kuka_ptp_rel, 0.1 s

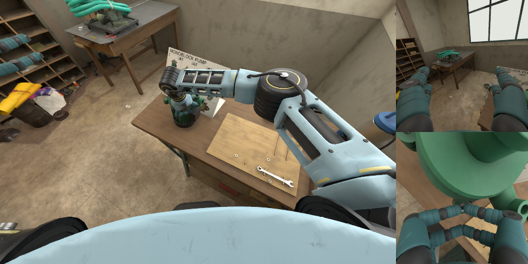R joints 88 0 -101 65 -105 82 -45, 552 18 191, 26 -16 -95, 36 -90 25, 3, tips 19 -9 108, 19 10 110, -19 5 107, -19 -5 107. L joints -7 48 47 137 -128 60 -83, 477 427 527, 100 4 -7, 3 -99 -14, 112, tips 19 66 131, 19 -66 131, -19 -66 131, -19 66 131. Torso joints 768. Base. Camera 122 -2 674, 53 -4 -84, -8 -100 0

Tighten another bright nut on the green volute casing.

R: PTP_REL {A1 -0.16, A2 0.02, A3 0.23, A4 0.04, A5 -0.16, A6 -0.03, A7 2.92}
R: GRIP(0.0)
R: SET_thumb({thumb_x 0.0, thumb_y 0.8, thumb_z -1.2})
R: SET_index({index_x 0.0, index_y -0.5, index_z -1.5})
R: SET_middle({middle_x 0.0, middle_y -1.0, middle_z -1.0})
R: SET_ring({ring_x 0.0, ring_y 0.5, ring_z -1.0})
